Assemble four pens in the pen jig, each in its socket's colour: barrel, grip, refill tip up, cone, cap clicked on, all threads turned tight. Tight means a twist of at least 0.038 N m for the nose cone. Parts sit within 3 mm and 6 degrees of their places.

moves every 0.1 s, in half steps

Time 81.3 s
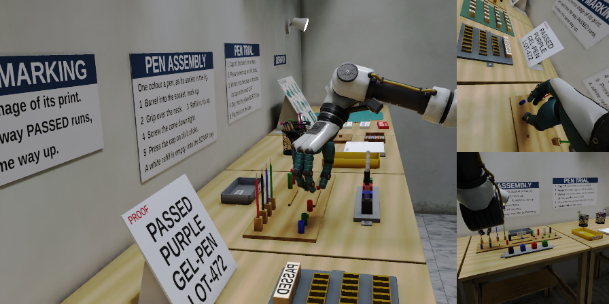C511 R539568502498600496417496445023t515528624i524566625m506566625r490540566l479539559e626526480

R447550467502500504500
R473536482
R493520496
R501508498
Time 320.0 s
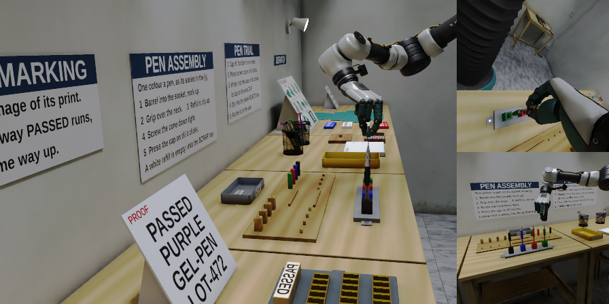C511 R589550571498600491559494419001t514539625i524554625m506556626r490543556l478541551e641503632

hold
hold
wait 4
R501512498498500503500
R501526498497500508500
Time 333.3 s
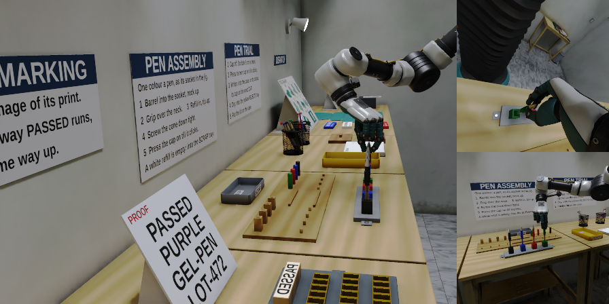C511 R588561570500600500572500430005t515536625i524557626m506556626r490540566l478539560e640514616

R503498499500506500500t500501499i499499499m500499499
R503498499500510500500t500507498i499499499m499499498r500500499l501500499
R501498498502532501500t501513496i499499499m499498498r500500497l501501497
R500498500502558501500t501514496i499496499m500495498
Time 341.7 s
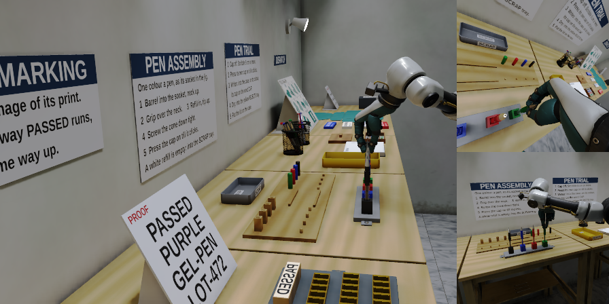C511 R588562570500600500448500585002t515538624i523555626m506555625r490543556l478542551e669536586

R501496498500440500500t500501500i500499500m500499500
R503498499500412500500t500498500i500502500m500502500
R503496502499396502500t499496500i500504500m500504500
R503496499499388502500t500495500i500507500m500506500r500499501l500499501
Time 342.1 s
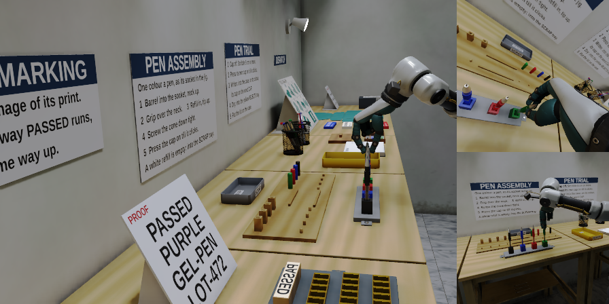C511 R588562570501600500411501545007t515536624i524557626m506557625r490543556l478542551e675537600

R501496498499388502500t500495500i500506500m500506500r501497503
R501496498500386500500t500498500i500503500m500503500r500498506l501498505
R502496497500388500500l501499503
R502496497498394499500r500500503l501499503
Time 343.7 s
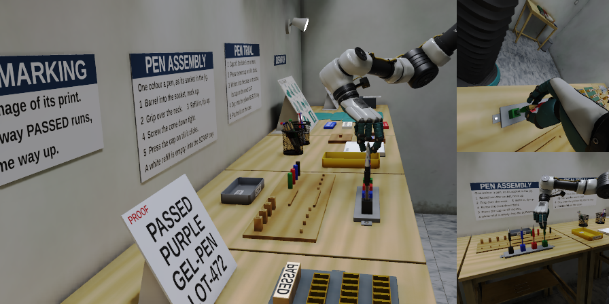C511 R588562570499600499563500422015t515532624i524562626m506562625r490540566l479539559e642513621

R504496498501466498500
hold
hold
R502498501502500501500
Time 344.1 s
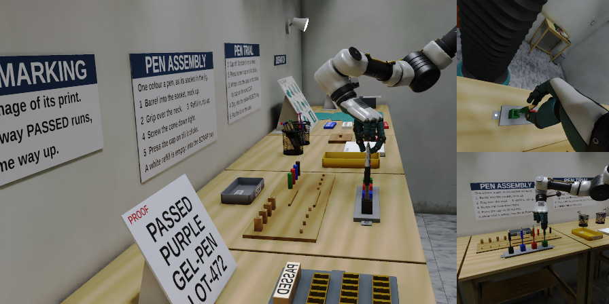C511 R588561570500600499574499432015t515532624i524562626m506562625r490540566l479539559e640514615

R503498499
hold
hold
R501496498500502500500t500505500i500494500m500496500
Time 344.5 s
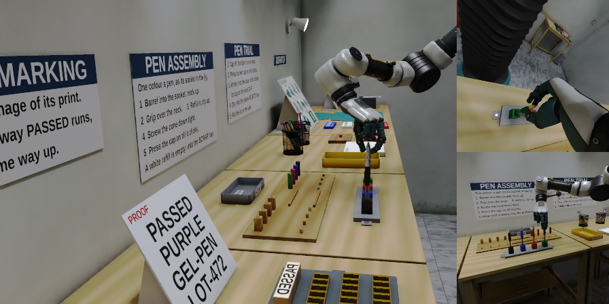C511 R589562570500600500574500432015t515532624i524562626m506562625r490540566l479539559e640514615

R502498501500506500500
R502498501500506500500t500505500i500493499m500495500
R503498499500506500500t500505500i500493499m500495500
R502496497500506500500t500501500i500494500m500495500
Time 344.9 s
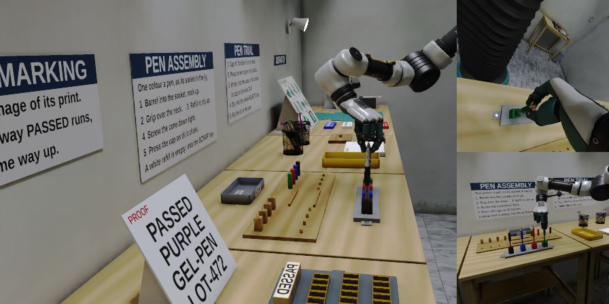C511 R588562570500600500571500430005t515536625i524555626m507557625r490540566l479539559e640514616

R503496499500512500500i499499500m500499500
R503498499500532500500t501506498i499499499m500499499r500500499
R502498501500558500500t502512496i499498498m499498498r500500497l501501498
R503498499500582500500t502514496i499496498m499496498
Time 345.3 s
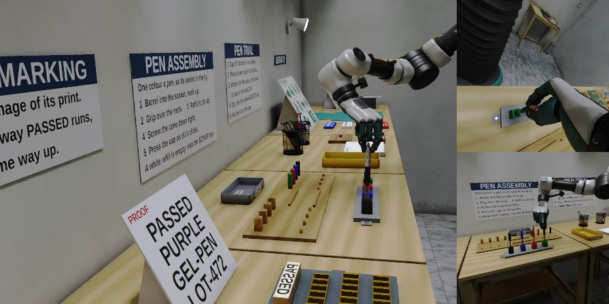C511 R588562570500600500554500416003t515538624i524554626m506557625r490540565l479539559e643512624

R503498499502596501500t501511496i499495498m499495497r500500497l501500497
R503496499499594502500i499494498m500494498r500500497l500500498
R503496499499586502500l500500498
R502498497499580502500m500494498r500500497l500500498
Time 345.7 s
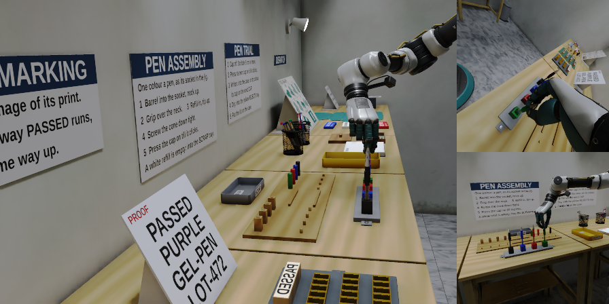C511 R588562570500600501492501400001t515539624i524553625m506556625r490540561l479539556e650502643

R502498494499578502500m500494497l501501498
R501496496499576502500r500501497l500501498
R501496496500578500500
R502498497500584500500i498496498r500501498l500500498
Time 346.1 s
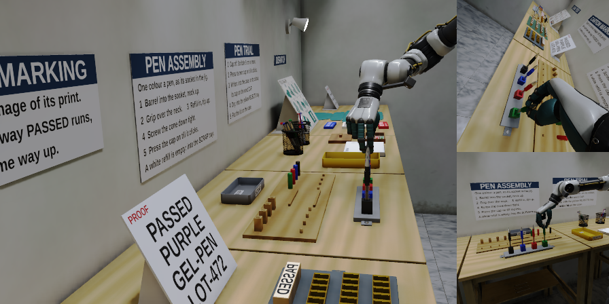C511 R589562570500600500447500415001t515538624i524553625m506556625r490540559l479540553e658504646

R501498498500590500500
R499498497502598501500
R499498497502606501500t502511497r500501499l500501499
R499498497502610501500
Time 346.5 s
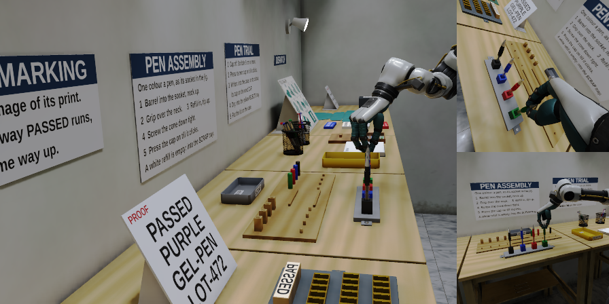C511 R589562570500600499403500474001t515538624i523553625m506556625r490541557l479540552e672526630

R499498497501612498500
R501498496501612498500r499501499l500501499
R501500496503610499500
R502500497503608499500
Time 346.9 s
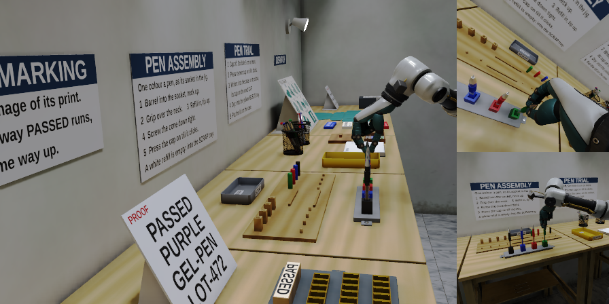C511 R588562570499600499413500550001t515538624i523554625m506556625r490542556l478542551e675537599

R502498497501602498500
R501498498501570498500
R501496498
R503496499501506498500
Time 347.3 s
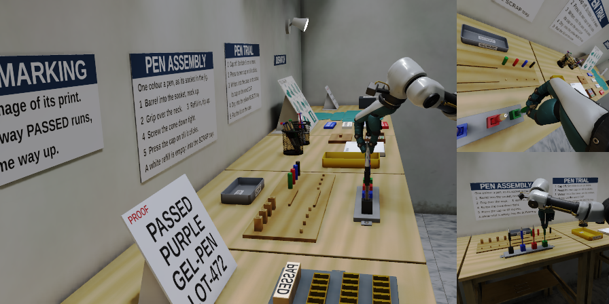C511 R588562570499600500447500585001t515538624i524554625m506556625r490542556l478542551e670536586

hold
hold
R501498498500472500500t500506498i499497499m500497498
R501498498500440500500t500501500i500499500m500499500
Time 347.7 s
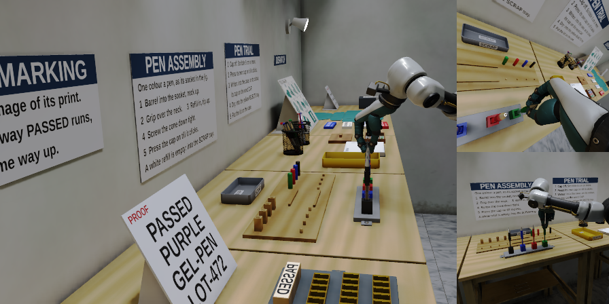C511 R588562570500600500442500582002t515538624i524554625m506556625r490542556l478542551e670536587

R503498499500412500500t500498500i500502500m500502500
R503496502500396500500t500496500i500504500m500504500
R503496499500388500500t500495500i500506500m500506500r500499502l500499501
R501496498500386500500t500495500i500506500m500506500r500497503
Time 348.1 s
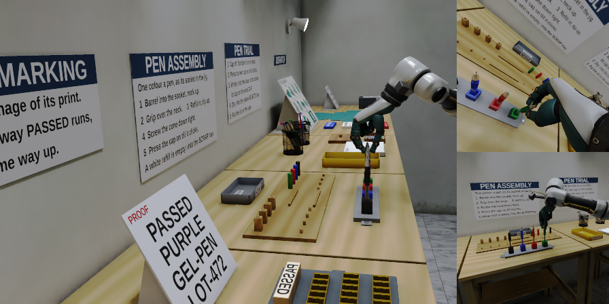C511 R588562570500600501404500526010t515534625i524558625m506560625r490542556l478542551e676536607

R502496497499388502500t500497500i500504500m500502500r500498506l501498505
R502496497497388501500l501499503
R502496497498394499500l501499506
R502496497498398499500r500500502
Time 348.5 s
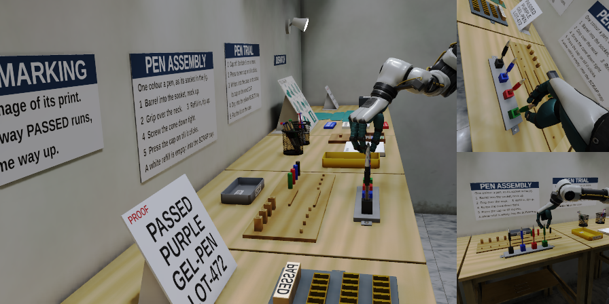C511 R588562570500600501413500450015t515532625i524562625m506562625r490540562l478540555e667518638

R502496497498408499500r500500502l500499504
R499496497498418499500r500500502l500500502
R498498499498424499500r500500502
R498498499498426499500r500500502l501500501
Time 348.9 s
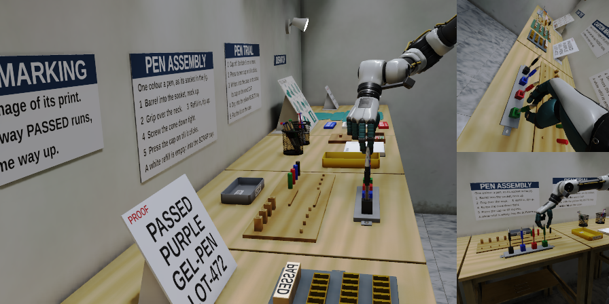C511 R589562570500600501458500409015t515531625i524562625m506562625r490540564l478539559e655501647

R499496497500424500500
R499494497500422500500
R499496497500412500500
R501496498500400500500
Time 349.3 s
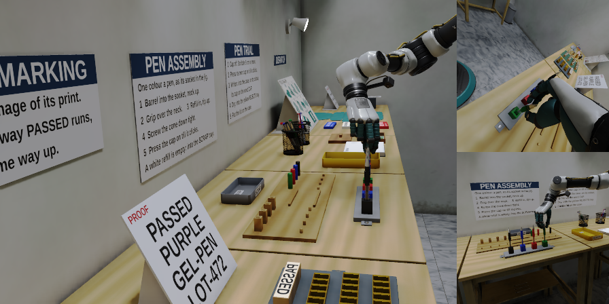C511 R588562570499600501504501400015t515531625i524562625m506562625r490540566l479539560e648505638

R502496497499396497500
R502496497501396498500
R503496495501424498500
R502496497501466498500
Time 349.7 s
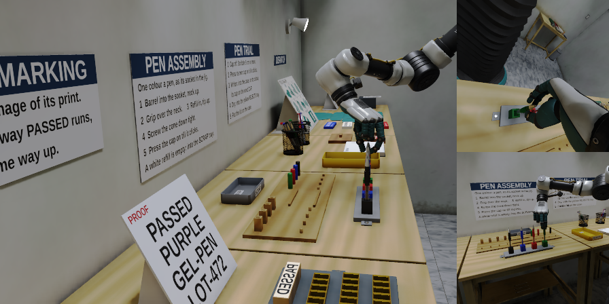C511 R588562569500600499571499430015t515531625i524562625m506562625r490540566l479539560e641514616

hold
R503498502502500501500
hold
hold
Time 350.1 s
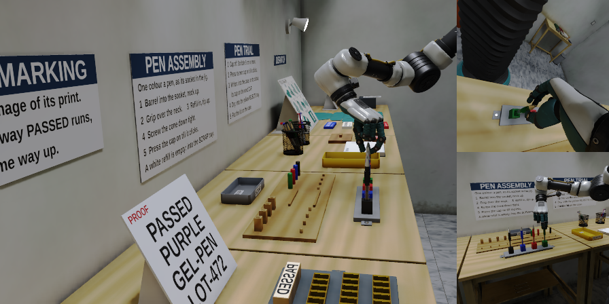C511 R588562570500600500574500433015t515531625i524562625m506562625r490540566l479539560e640514615

hold
R503498499500502500500t500503500i500498500m500498500
R503498499500506500500t500506500i500495500m500496500
R502498501500506500500m500496500
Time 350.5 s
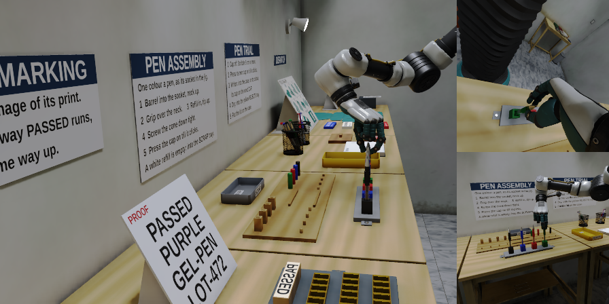C511 R588562570500600500573500431011t515534625i524560625m506560625r490540566l479539560e640514615

R503496499500506500500t500505500i500495500m500496500
R503496499500506500500t500505500i500495500m500496500
R503498499502512501500t500500499i500495500m500495500
R501498498502532501500t500503499i500499500m500499500
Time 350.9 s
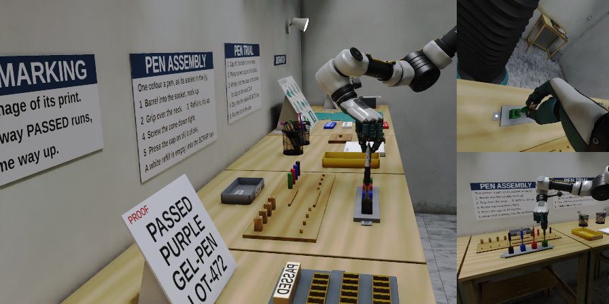C511 R589562570500600500570500428004t515537625i524556626m507557625r490540566l479539560e641514617

R501498498500558500500t501508497i499498498m500498498r500500499l500500499
R502498501500582500500t502514496i499497498m499498498r500500497l500500497
R503498502499596502500t502514496i499496498m499496498l501500497
R503496499499594502500t502512496i499495498r500500497
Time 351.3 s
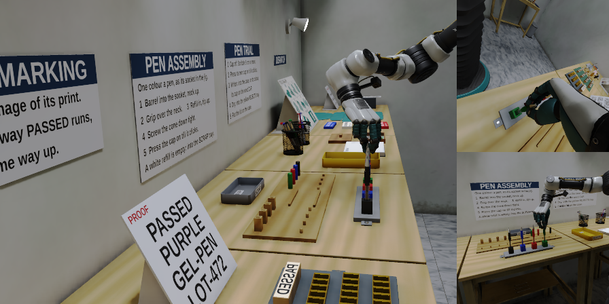C511 R588562570500600501523501403002t515540624i524556625m506557625r490540563l479539558e647507635

R502496497499586502500r500500497l501501497
R502496497499580502500
R503498495499578502500r500500497l500500498
R502496494499576502500r500501497l500500498
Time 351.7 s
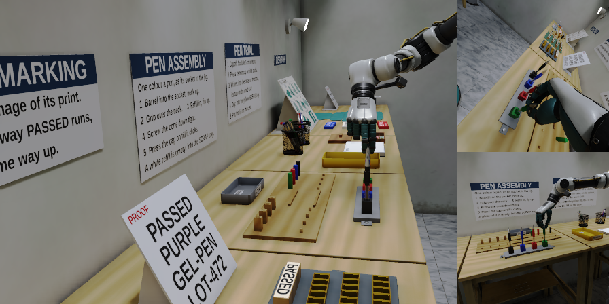C511 R589562570500600501472501404001t515540624i524556625m506557625r490540561l479540555e653500647

R501496496498578499500
R499498497500584500500r500501498l500501498
R499498497500590500500
R499498497502600501500
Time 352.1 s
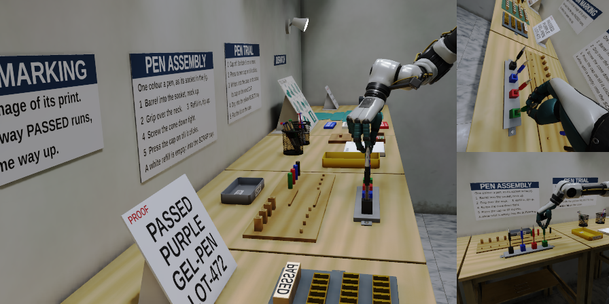C511 R589562570500600500420500441001t515540624i524556625m506557625r490541558l478541553e664513642

R501498498502608501500r500501499l500501499
R499498497502610501500
R499500497501610498500
R499500497501612498500r499501499l500500499
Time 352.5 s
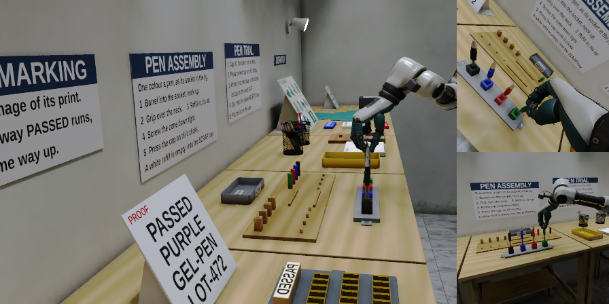C511 R589562570499600499401500513001t515540624i524556625m506556625r490542557l478542552e676534614

R499498497502612497500
R499498497502608497500
R499498497502600497500
R502498497503568499500
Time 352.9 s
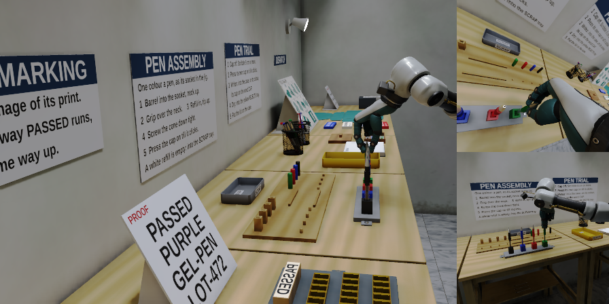C511 R588562570500600499437501578001t514539624i524555625m506555625r489542556l478541551e671537589

R502498497503530499500
hold
hold
hold
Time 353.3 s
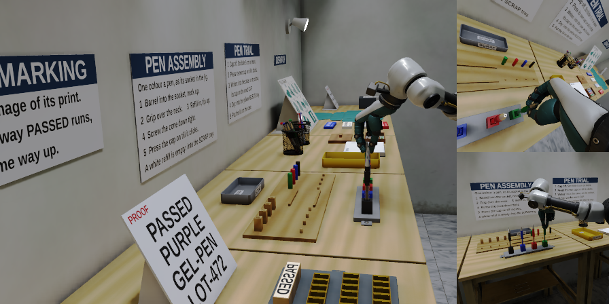C511 R588562570499600500448499585001t514539624i524555625m506556625r489542556l478541551e670536586

R501498498499472497500t502506498i499497499m500497499
R501498498499440497500t500501500i500499500m500499500
R503498499501412498500t500498500i500502500m500502500
R503498499501396498500t500497500i500504500m500505500
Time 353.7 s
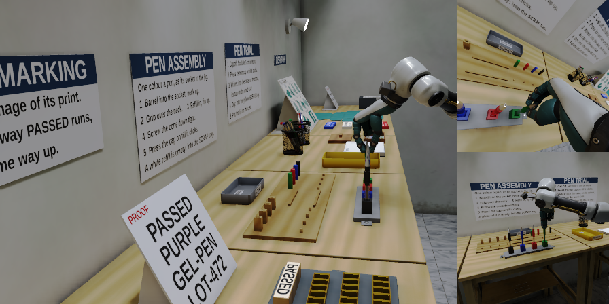C511 R588562570500600500421500562003t514537624i524556625m506556625r489542556l478541551e674537594

R503498499500388500500t500496500i500505500m500506500
R502496497500386500500
R503496495500386500500m500501500
R503498495499386497500t500499500r500500503l501499503
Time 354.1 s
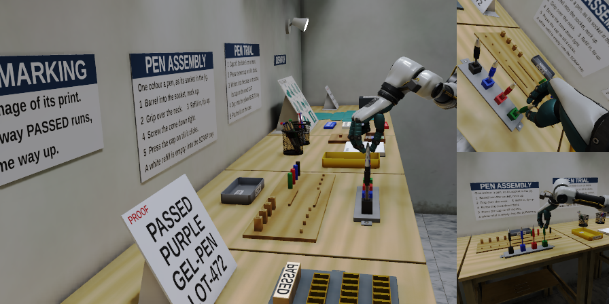C511 R588562570499600500400499498012t514534624i524560625m506561625r489542556l478541551e674530623

R503498495499390497500t501499500i500501500m501500500r500499504
R502498497498398499500r501497504l501498506
R502498497498408499500t501499500i499501500r500499505
R501498498498418499500m500501500r500500504l500500503
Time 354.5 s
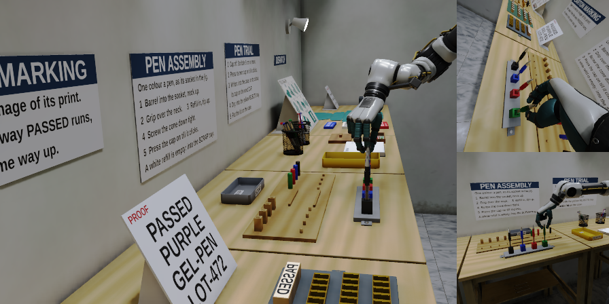C511 R589562570500600500434500425013t515533624i524561625m507561625r490540561l479539556e660507645

R498498499501422498500r500500504l500500502
R498496499501424498500r500500502l500500502
R499496497498422499500r500500502
R499496497498428499500
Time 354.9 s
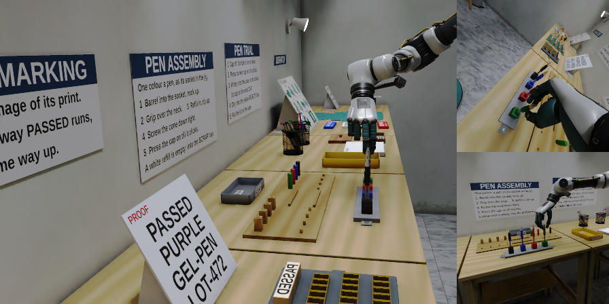C511 R589562570500600501482501402014t515532624i523562625m506562625r490540565l478539559e651501644

R501496496498454499500r500500501l501500501
R502496497
hold
hold
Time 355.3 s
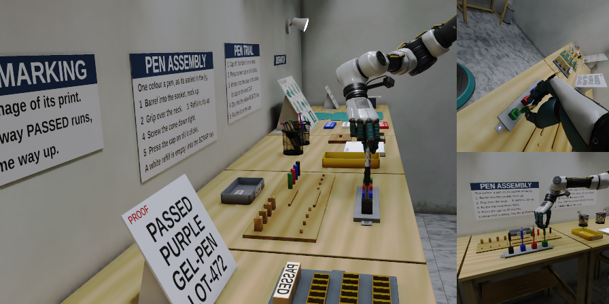C511 R588562570500600500503500400014t515532624i523562625m506562625r490540566l479539560e649503641

Rt500501500
Rt500505500i500496500m500496500
R501498498500504500500
R501498498500506500500t500505500i500496500m500496500
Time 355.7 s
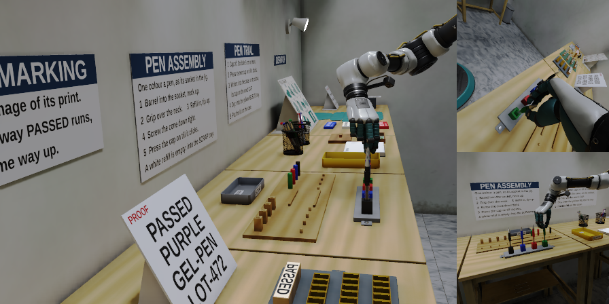C511 R589562570500600500501500400008t515536624i523559625m506559625r490540566l479539560e649503641

R501498498500506500500t500505500i500496500m500496500
Rt500499500i500496500m500496500
R501498498502508501500t500501500i500498500m500499500
R501498498502526501500t501506498i500499499m500499499l500500499
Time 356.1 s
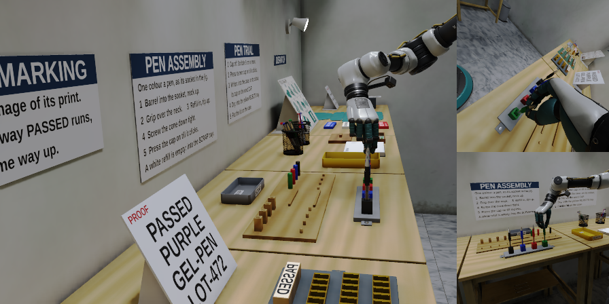C511 R588562570500600500497500400005t515536625i524556626m506556625r490540566l479539560e649503642

R503498499500546500500t501512496i499498499m500498498r500500497l500500497
R503500499500562500500t501514495i499496498m499496497
R502498497500570500500t501509497i499497499m499496498r500500497
R503496495499578502500t502507498r500500497l501501498
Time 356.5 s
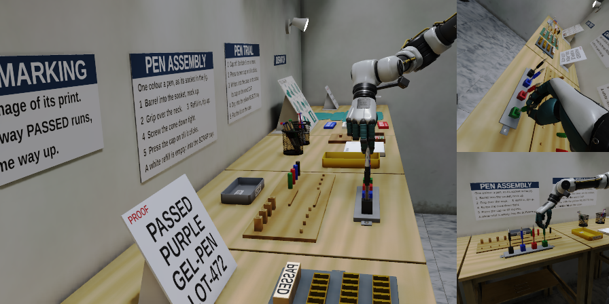C511 R589562570501600500459501409002t514540624i524556625m506558625r490540563l479539557e654501647

R502496497499582502500t503508498i499497499m500495498l501501498
R499498497500584500500t503510497i499496499m500494498r500500497l501501498
R499498497500586500500i499496498m500495498r500500497l500500498
R499498497502588501500t504510497l500500498
